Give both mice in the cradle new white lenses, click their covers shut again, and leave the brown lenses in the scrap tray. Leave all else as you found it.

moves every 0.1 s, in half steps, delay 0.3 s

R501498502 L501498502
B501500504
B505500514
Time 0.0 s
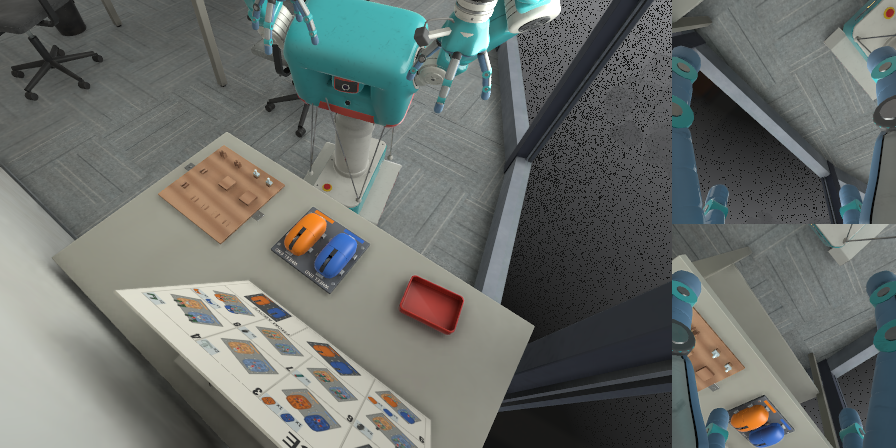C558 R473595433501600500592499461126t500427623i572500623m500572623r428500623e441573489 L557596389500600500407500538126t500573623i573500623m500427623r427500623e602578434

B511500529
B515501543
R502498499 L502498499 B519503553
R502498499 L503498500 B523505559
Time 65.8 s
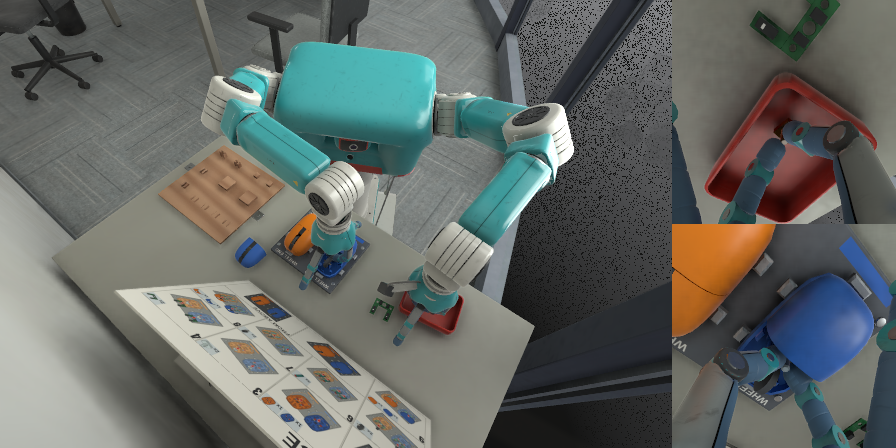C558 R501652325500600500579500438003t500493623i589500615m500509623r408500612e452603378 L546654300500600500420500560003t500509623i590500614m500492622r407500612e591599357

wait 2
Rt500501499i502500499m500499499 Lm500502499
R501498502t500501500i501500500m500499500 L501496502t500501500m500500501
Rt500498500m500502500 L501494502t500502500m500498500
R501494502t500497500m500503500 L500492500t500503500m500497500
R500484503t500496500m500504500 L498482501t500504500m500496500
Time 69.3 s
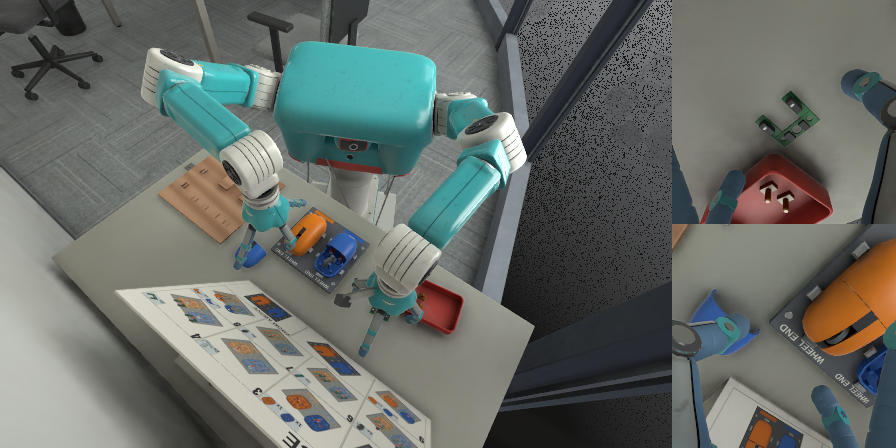C558 R465642332500600500579500438064t500461623i592500612m500539623r408500612e420596390 L527652298500600500411500545089t500554623i596500608m500452623r404500609e571603355

R496508501 Lt500492497m500511492
Lt500492494m500504495
Lt500490492m500504499
R501498502 Lt500488490m500503499
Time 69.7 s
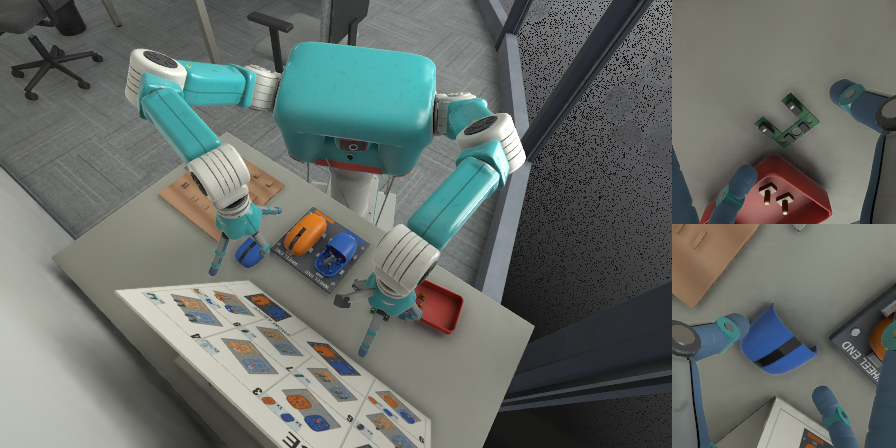C558 R457649331500600500579500438064t500461623i592500612m500539623r408500612e416598390 L527652298500600500411500545064t500545623i596500608m500468614r404500609e571603355

Lt500489493m500503500
Lt500497500i498500502m500503499r502500501
Lt500504504i497500503m500503499r503500503
Lt500503501i501500500m500501500r499500500
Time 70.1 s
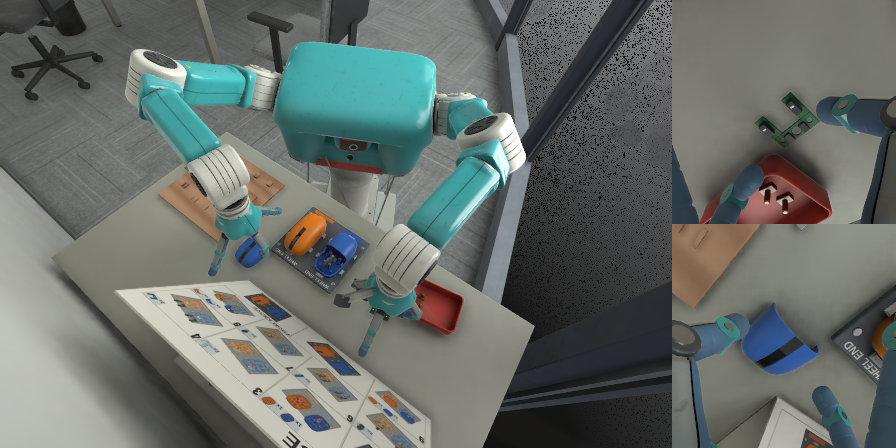C558 R457649331500600500579500438064t500461623i592500612m500539623r408500612e416598390 L527652298500600500411500545048t500533615i596500608m500472611r404500609e571603355

Lt500498496i501500499
Lt500495496m500499501
R501498502 L500500503
R499512498500504500500 L498518501500504500500t500497499
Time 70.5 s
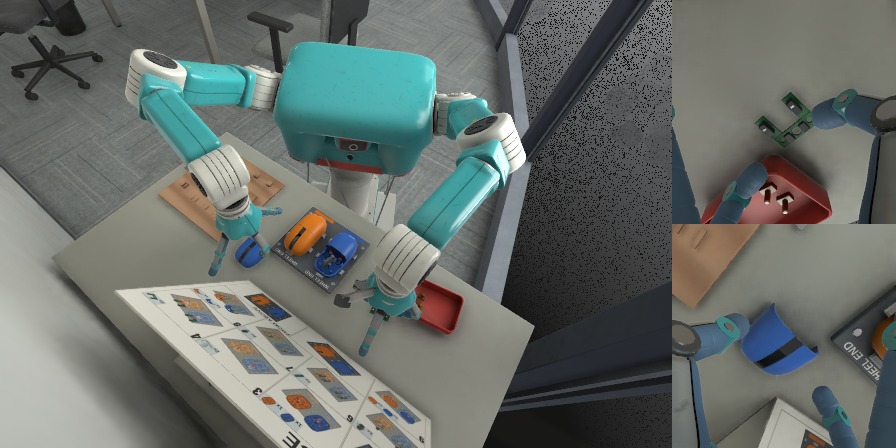C558 R457649331500600500579500438064t500461623i592500612m500539623r408500612e416598390 L527652298500600500411500545044t500532615i595500609m500475611r404500609e571603355

R498530497500508500500 L500538500500506500500i503500497r498500498
R498536497500506500500 L500540500t500499500
R498530501 L501528502
R500516503 L501514502
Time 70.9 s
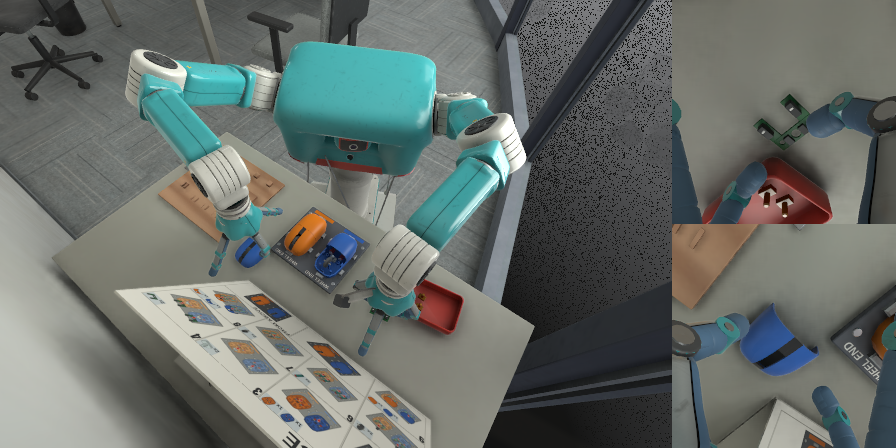C558 R457651331500600500577500437064t500461623i592500612m500539623r408500612e416599389 L527655298500600500412500547040t500527611i594500610m500474611r405500610e572604354

hold
hold
R500500500t500503500m500497500 Lt500497500i502500498m500503500
Rt500505500m500495500 L501500502t500495500m500505500
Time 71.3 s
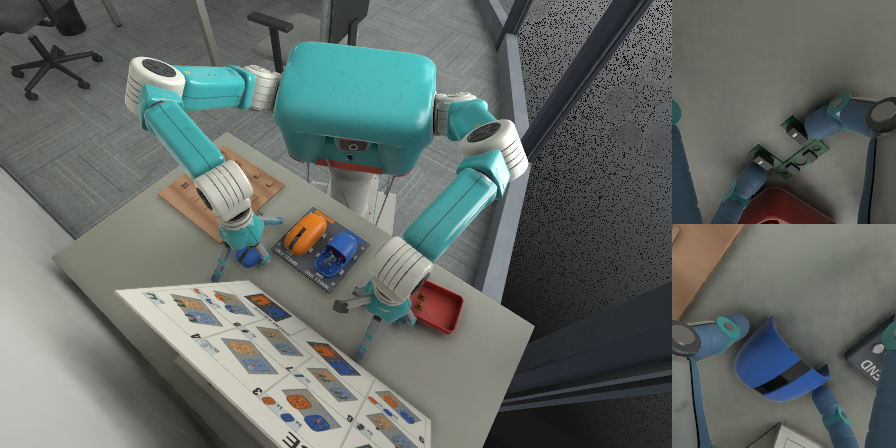C558 R457657331500600500576500435064t500461623i592500612m500539623r408500612e415601389 L527661298500600500412500548039t500526611i594500610m500474611r405500610e573605354

Rt500505500
Rt500505500m500496500 Lt500501500m500500501
Rt500505500m500496500 L500500503500500500500t500499499i501500499m500503499r500500499
Rt500505500m500496500 Li499500501r501500501
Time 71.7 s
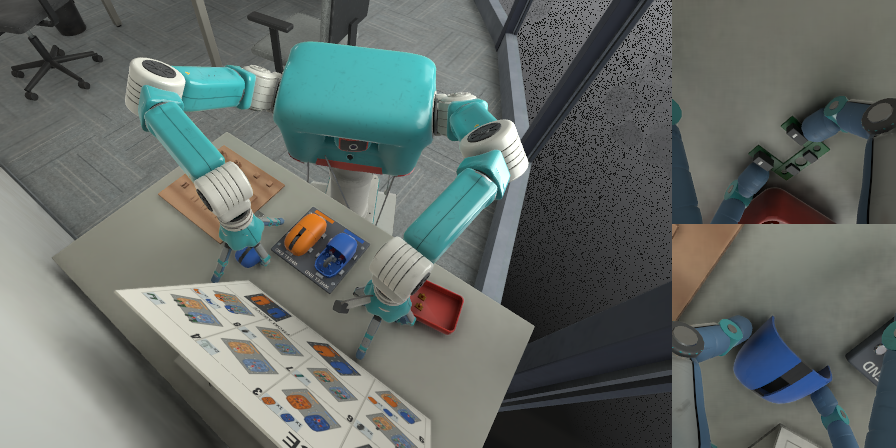C558 R457657331500600500576500435057t500465623i592500612m500536623r408500612e415601389 L527661298500600500412500548034t500524611i594500610m500476611r405500610e573605354

Rt500501500m500499500 L500498503t500498499i498500501m500503499r502500502
R501494502t500503499i503500498m500495499r497500498 L501492502i498500502r502500501
R501476502i501500499r499500499 L501470502
R502452503t500504499i499500500m500494499r501500500 L498444504i496500503r501500501
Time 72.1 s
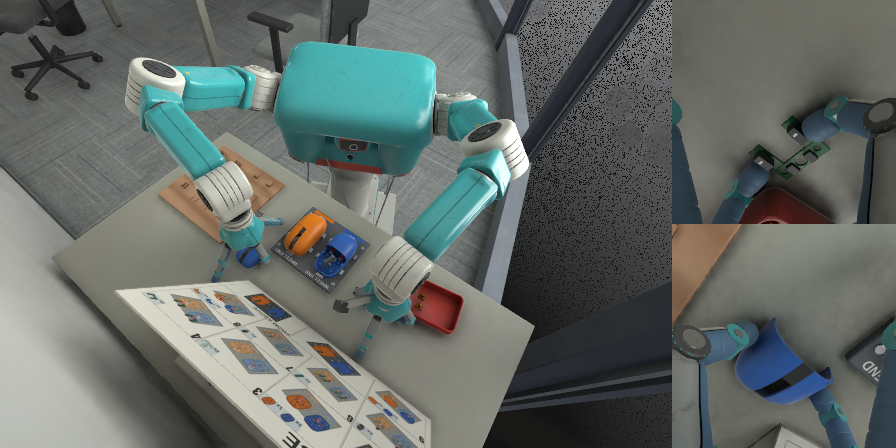C558 R457657330500600500576500435052t500469624i592500612m500534623r408500612e415601389 L527661298500600500412500548034t500524611i593500611m500477611r407500612e573605354

R506432513i498500501m500494499r502500501e512472514 L482428520500504500500i498500502r504500503
R515426526i496500503r504500503e514464520 L465430534500506500500
R534450549500496500500i496500503r504500503 L444454553500508500500i499500501r502500501
R548480569500494500500 L428482567500512500500i499500500r501500501e471472525
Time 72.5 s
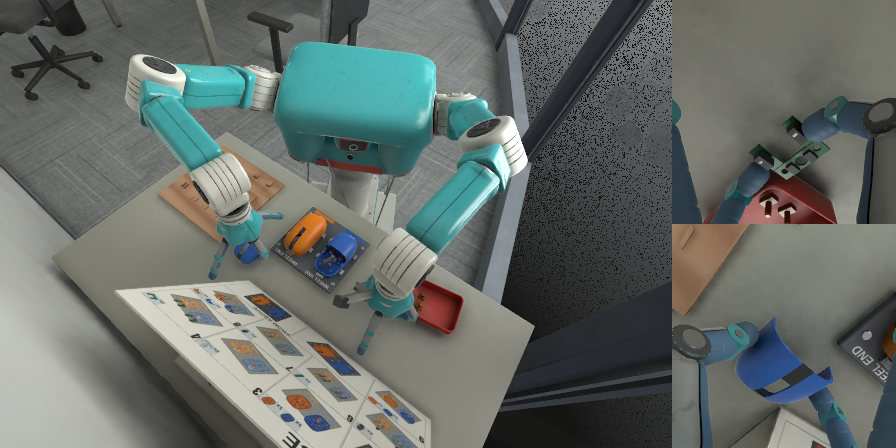C558 R457649331500600500576500435051t500469623i591500612m500533623r408500612e416598390 L525651299500600500413500549034t500524611i590500614m500477611r409500613e571602356

R546496570i497500502r503500502 L420496575500512500500i500500499r501500501
R538498559500496500500 L424500573500512500500
R523498533 L438512558500510500500r499500499
L457522540500506500500
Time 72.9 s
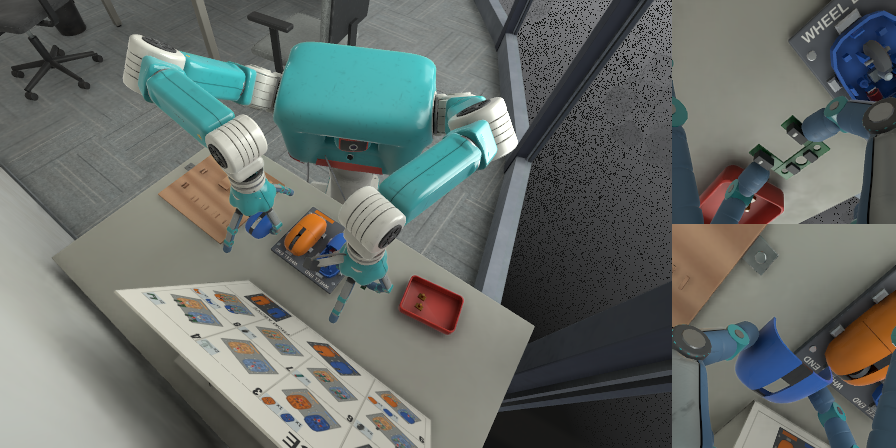C558 R465642342500600500578500437051t500469623i588500615m500533623r412500615e416593394 L513645311500600500416500555034t500524611i589500615m500477611r411500615e566598359

R501498502 L479520522500504500500
L494508509r501500500
L501500502
Lm500504498r502500502
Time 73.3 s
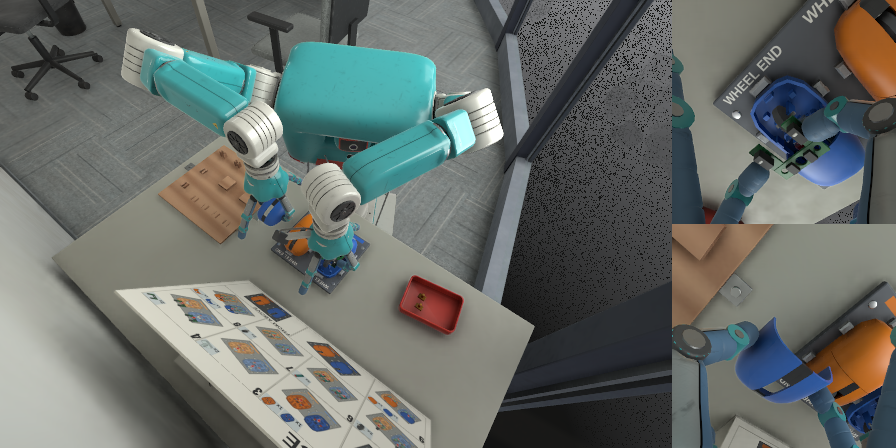C558 R469643348500600500579500439051t500469623i587500615m500533623r413500615e416591396 L500649322500600500420500560034t500524611i587500616m500477611r411500615e560596363

hold
hold
L498506501m500503499r498500499
L498516501r496500497
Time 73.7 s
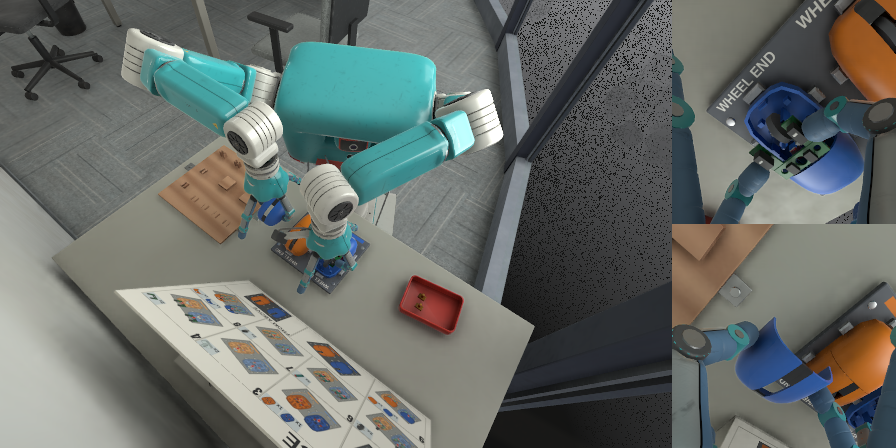C558 R469643348500600500579500439051t500469623i587500615m500533623r413500615e416591396 L500650322500600500420500560034t500524611i587500616m500477611r412500615e560596363

L500518500
L500512500i505500496
L501510502
L500510503r499500499
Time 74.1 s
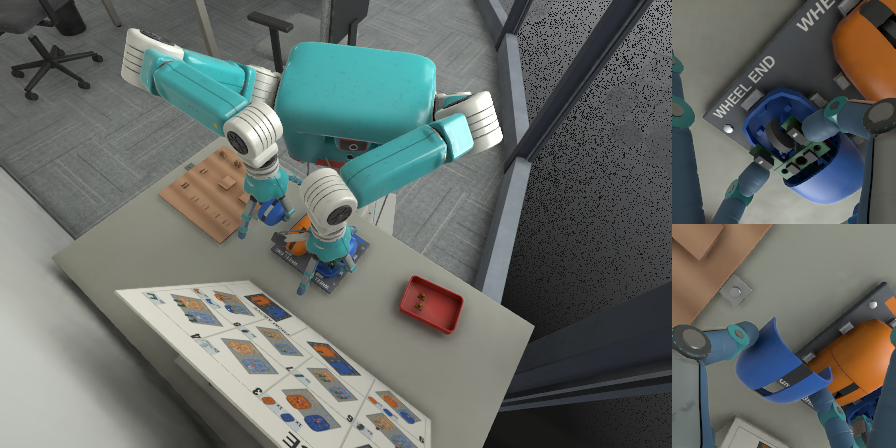C558 R469643348500600500579500438051t500469623i587500615m500533623r413500615e416591396 L500653322500600500420500560034t500524611i587500616m500477611r410500614e561597362

L501508502t500499500
L501508502r499500499
Li504500497
Lt500498499m500502499
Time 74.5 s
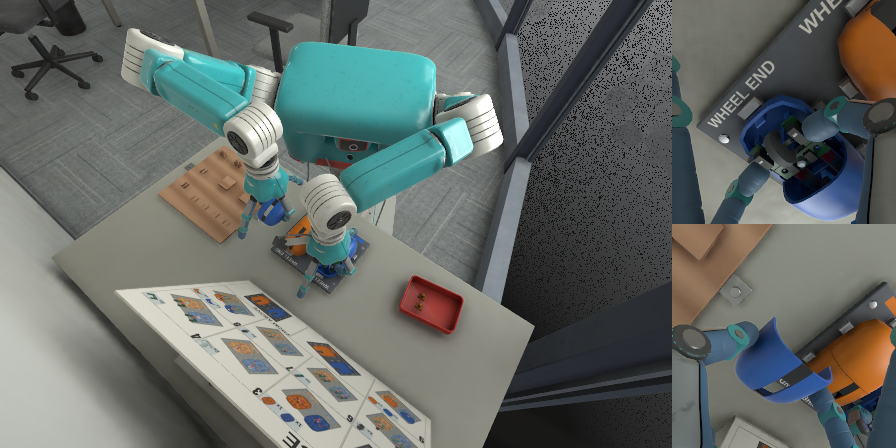C558 R469643348500600500579500438051t500469623i587500615m500533623r413500615e416591396 L500656322500600500420500560034t500524611i588500615m500477611r410500614e561598361

hold
hold
Lt500499500i500500499m500501500r499500499
Rm500496499 Lt500500501i499500501m500501500r499500500
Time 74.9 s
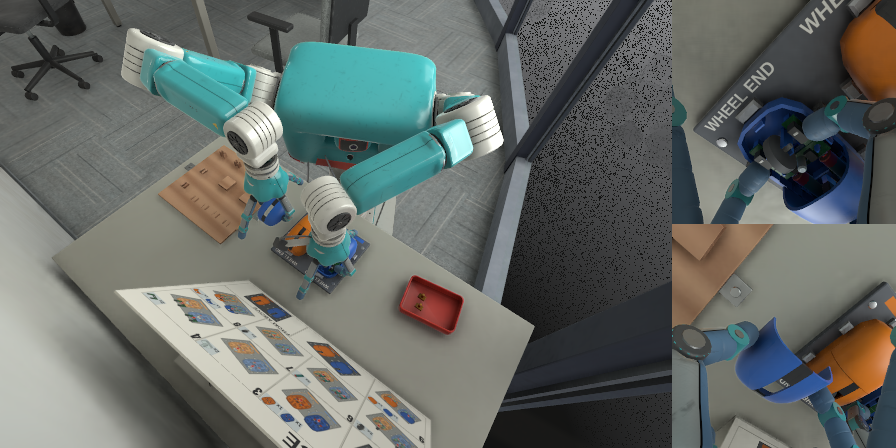C558 R469643348500600500579500438051t500469623i587500615m500533623r413500615e416591396 L500656322500600500420500560034t500525611i592500612m500477611r410500614e561598361

Rt500503499i501500500 L500496500t500502500i499500501m500499500
Rr499500500 L500492500t500504500m500497500
Ri501500499r499500499 L500478503t500505500m500496500r499500500
Ri502500498r499500499 L501460502t500502500i502500499m500496500r497500498
Rr499500499 L515444494i503500497m500497500r496500497
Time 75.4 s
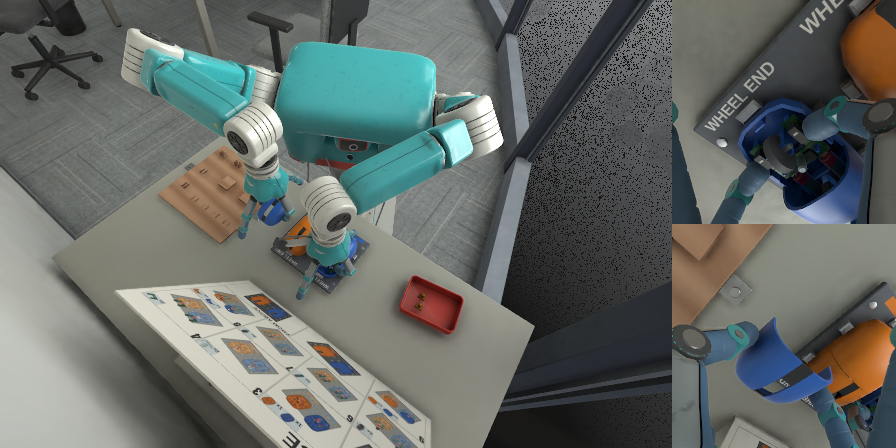C558 R469643348500600500579500439051t500469623i587500615m500533623r413500615e416591396 L500656322500600500420500560034t500525612i592500613m500477611r410500614e561598361

R504498499i501500499 L532434487i504500497r496500497e512478511
R526498482 L554440477
R550498463e556502468 L572452470i506500495
R568500448e578506458 L581460463i503500497r498500498
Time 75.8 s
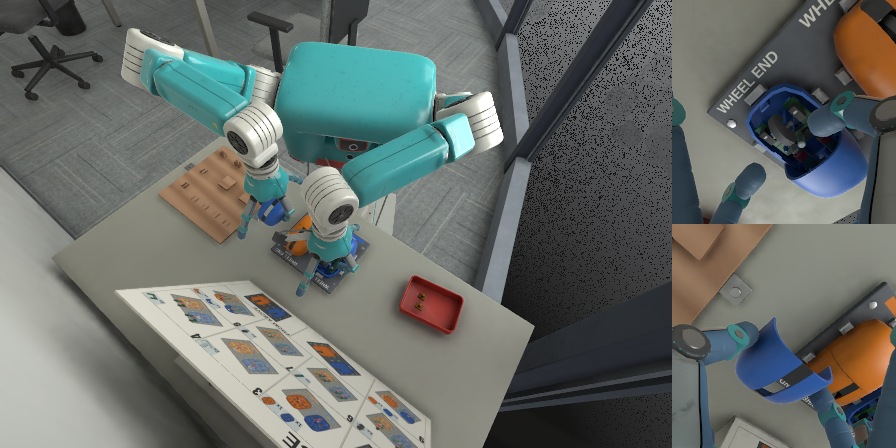C558 R469643348500600500579500439051t500469623i590500614m500534623r412500614e416591396 L502647321500600500420500560042t500528611i591500613m500473611r407500611e562595363

R578500441e590516454 L581458463i503500497
R581500438e598524456 L581456466r497500497
R580502440e602532461 L578460465
R572500445e599536470 L570464468
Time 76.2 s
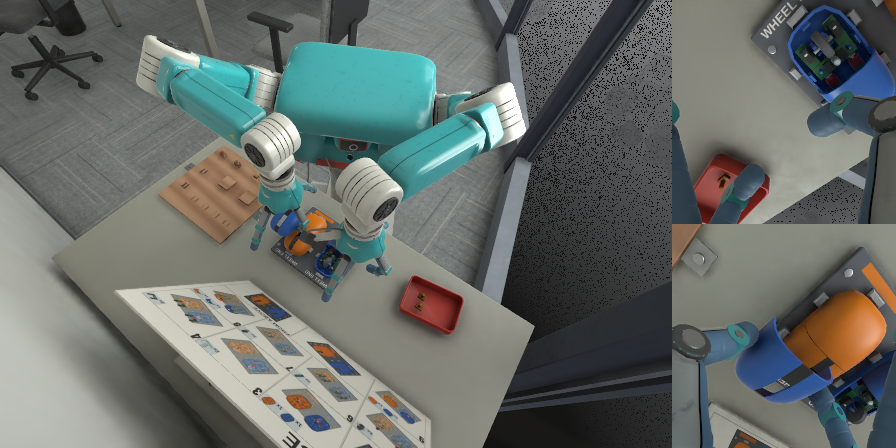C558 R481643338500600500579500438051t500469623i589500614m500534623r411500614e432593387 L518637314500600500420500560043t500528611i595500610m500472611r406500611e572592362

R557500456e590536479 L556470476
R533498474 L532482487
L510492498
hold
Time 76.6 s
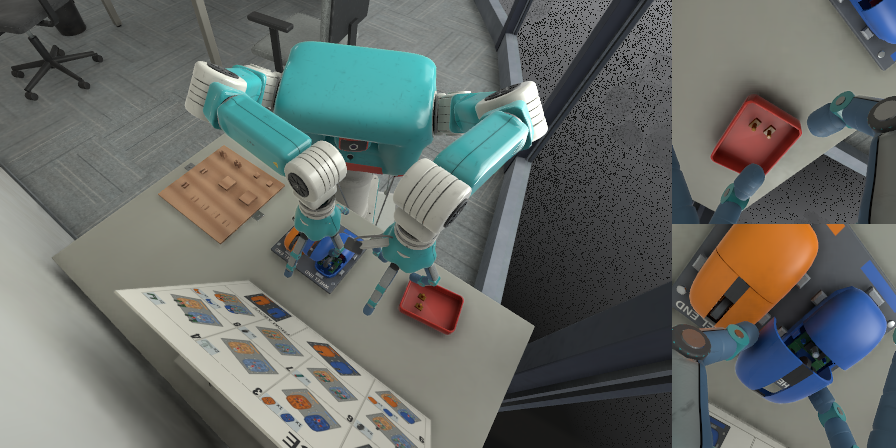C558 R497643326500600501579501439051t500469623i589500614m500534623r411500614e454601380 L534629306500600500420500560043t500528611i596500608m500472611r406500611e578592362

hold
hold
hold
hold
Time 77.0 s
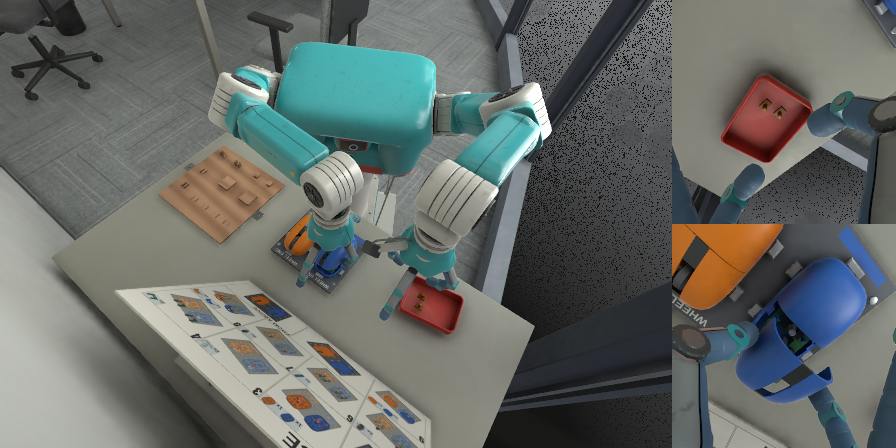C558 R500644323500600500579500439051t500469623i589500614m500534623r411500614e456602380 L537628305500600500420500560043t500528611i596500608m500472611r406500611e579592362

R498496501 L498496501
hold
hold
R501496502
hold
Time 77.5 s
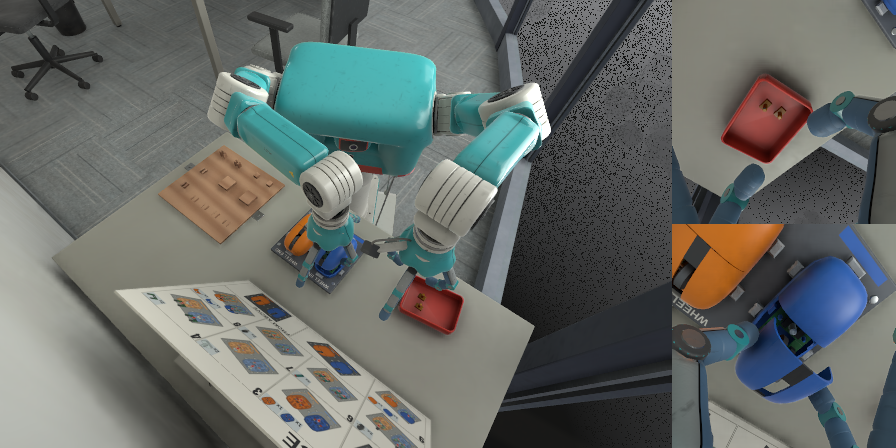C558 R499643323500600500579500439051t500469623i589500614m500534623r411500614e456601380 L537628305500600500420500560043t500528611i596500608m500472611r406500611e578592362

R501504502
R500520503
R498530501500502500500
R500530503
R502524503
R502516503
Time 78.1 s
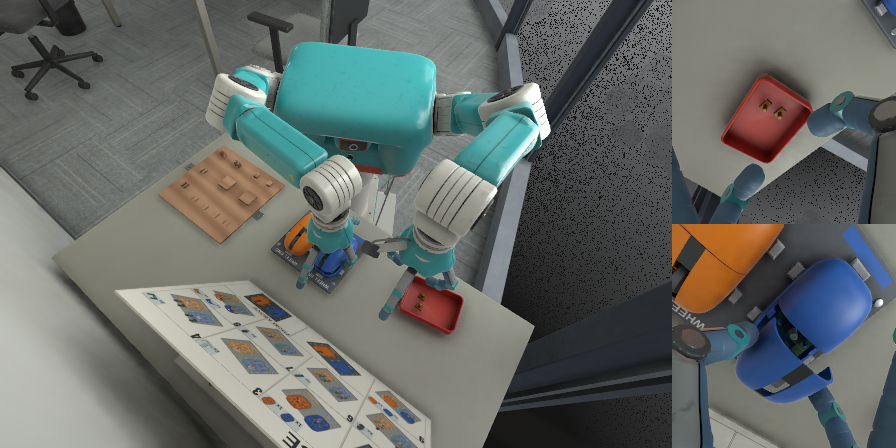C558 R499648323500600500579500438051t500469623i589500614m500534623r411500614e454603379 L537628305500600500420500560043t500528611i596500608m500472611r406500611e578592362

R501508502
R500502503
hold
hold
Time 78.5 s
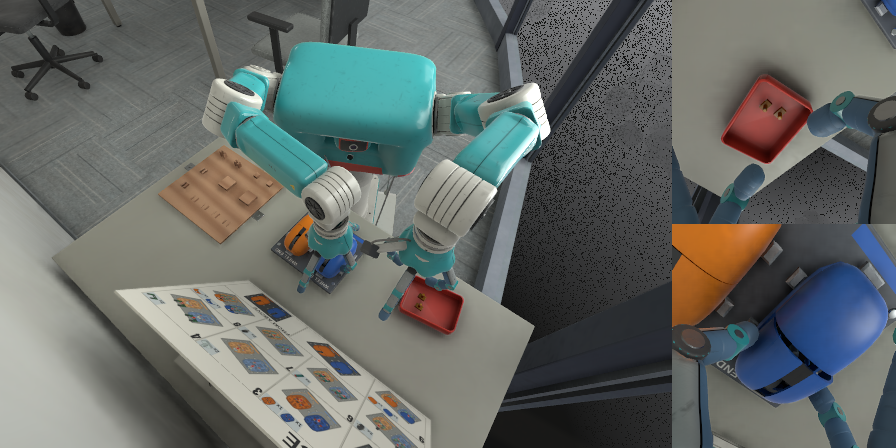C558 R500652323500600500578500438052t500469623i589500614m500534623r411500614e453604378 L537628305500600500420500560043t500528611i596500608m500472611r406500611e578592362

hold
R501500502t500510497m500484495
R501502502t500522491i498500501m500468486r502500501
R501510502t500532483i495500503m500456473r505500503
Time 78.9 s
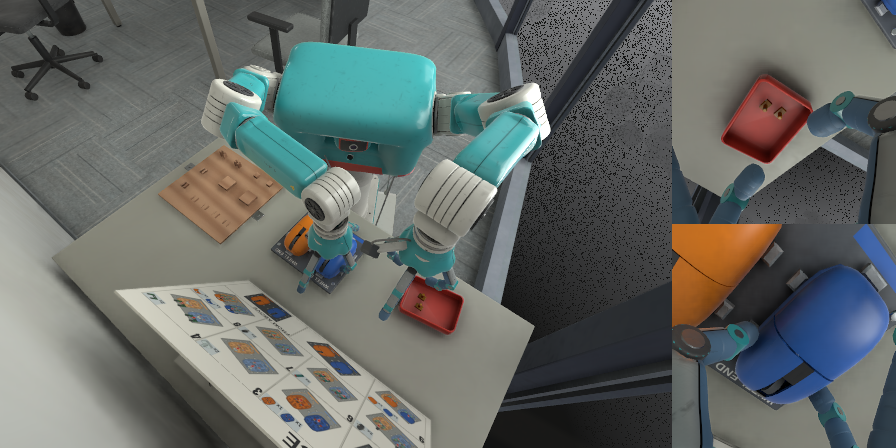C558 R499652324500600500578500438052t500469623i589500614m500534623r411500614e453604378 L537628305500600500420500560043t500528611i596500608m500472611r406500611e578592362

R501518502t500533481i494500504m500455471r506500504
R501526502i495500503r506500503
R501530502t500532482i495500503m500456472r506500503e495508496
R500530500t500532482i494500503m500456473r506500503e499504498 L500500500
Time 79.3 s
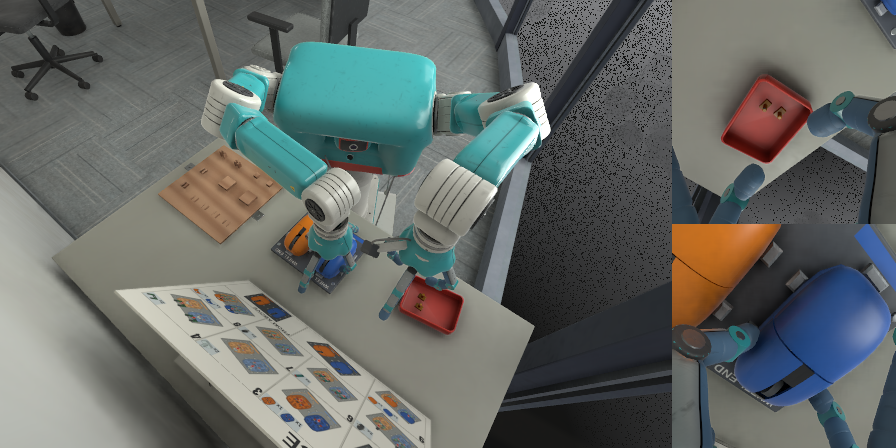C558 R500653324500600500578500438048t500471622i586500616m500532622r414500616e452604378 L537628305500600500420500560043t500528611i596500608m500472611r406500611e578592362

Re498510497
Ri496500502
Ri497500502r503500502
R501524502t500525489m500464483r502500501
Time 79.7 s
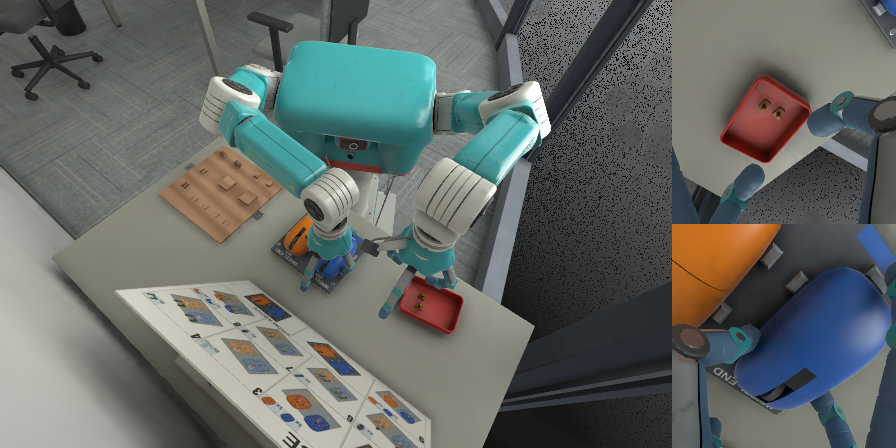C558 R499654324500600499578499438048t500471621i579500620m500532621r421500620e452604378 L537628305500600500420500560043t500528611i596500608m500472611r406500611e578592361

R501512502t500509497i501500500m500486497r501500500
R500498500t500499500m500500501r499500499
R500496500t500498500i501500499m500501500r498500499
R501496502t500497500m500502500
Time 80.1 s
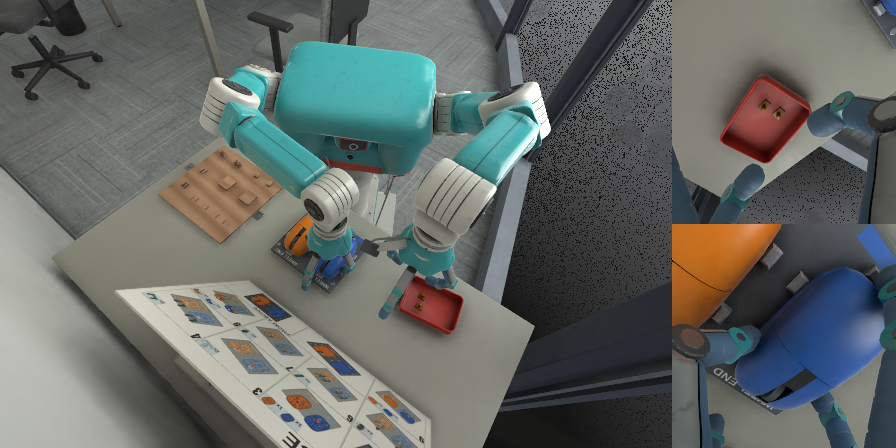C558 R499654324500600499578499438048t500471621i577500621m500533622r423500621e452604378 L537628305500600500420500560043t500528611i596500608m500472611r406500611e578592361

Rt500497500m500503500
R501490502t500489501i509500495m500509501r492500496
R501468502i511500494r487500493
R496442505i511500493m500506501
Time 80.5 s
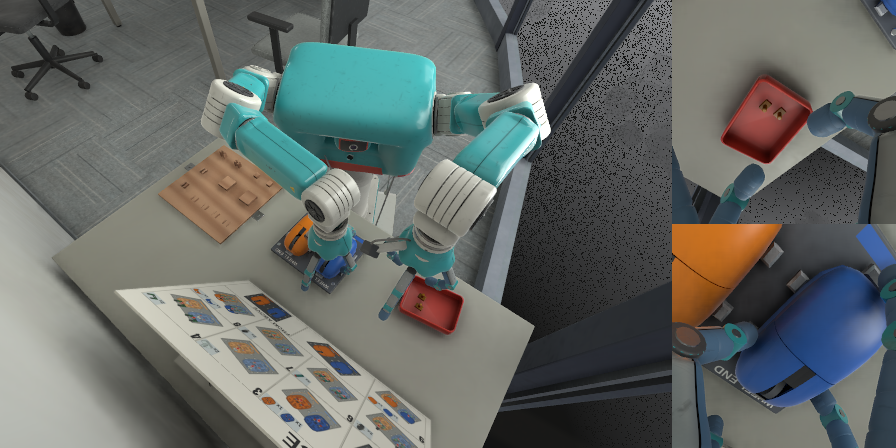C558 R500653324500600500578500438055t500467622i578500620m500536622r421500620e453604378 L537628305500600500420500560043t500528611i596500608m500472611r406500611e578592362

R482434523i510500493r490500492e485464520
R466436543i508500494
R454444556i506500495
R447454564r498500498
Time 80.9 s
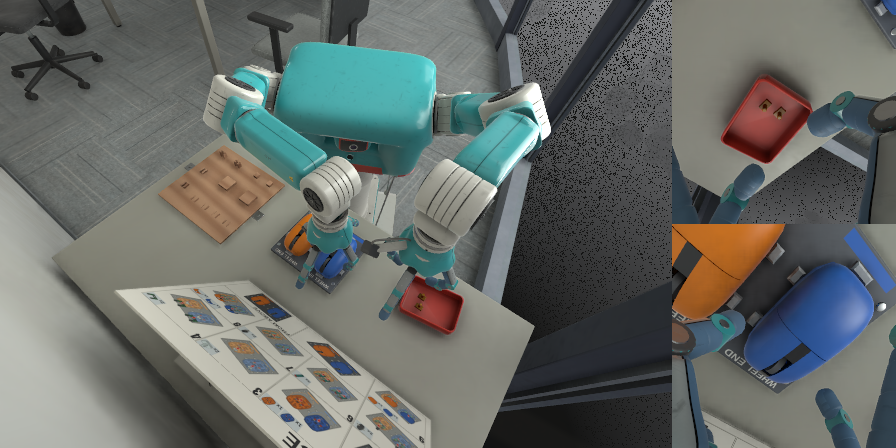C558 R498643325500600500578500438072t500458623i590500613m500543623r408500613e452600380 L537628305500600500420500560043t500528611i596500608m500472611r406500611e578592362

R445458568500498500500r498500498e422460542
R446460567e430464546
R453464559
R462472546
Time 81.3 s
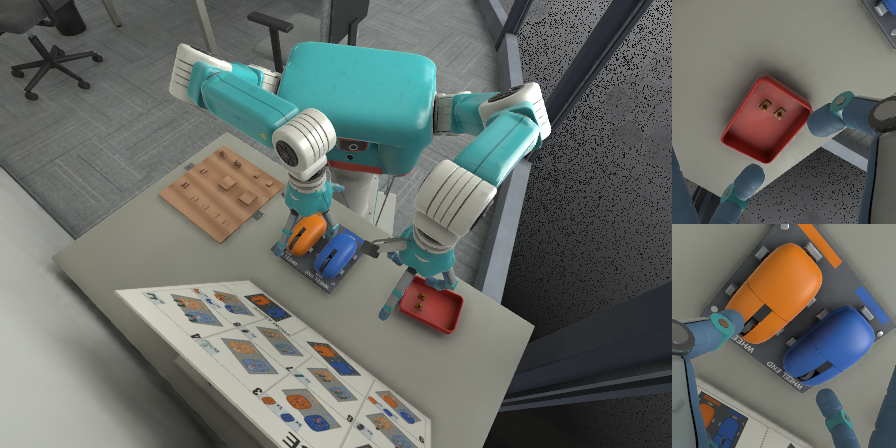C558 R487633339500600500579500438073t500457623i595500609m500543623r409500613e436590389 L537628305500600500420500560043t500528611i596500608m500472611r406500611e578592362

R478482528
hold
hold
hold
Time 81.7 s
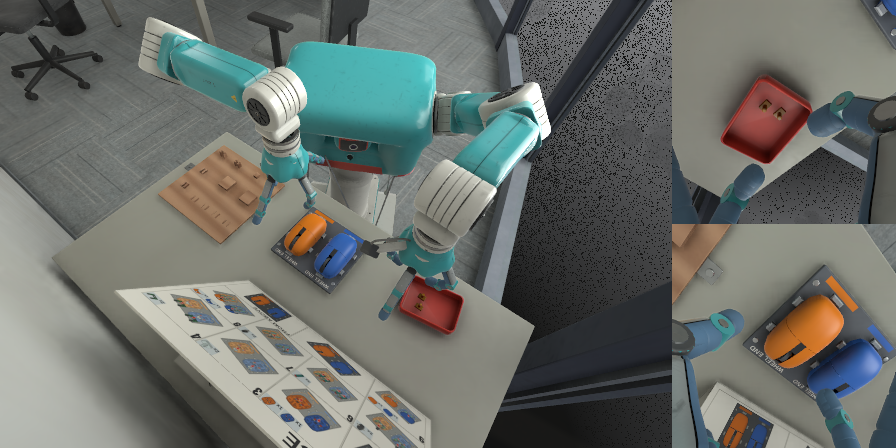C558 R479628348500600500579500439073t500457623i596500609m500543623r410500614e427586395 L537628305500600500420500560043t500528611i596500608m500472611r406500611e578592362

hold
hold
hold
hold
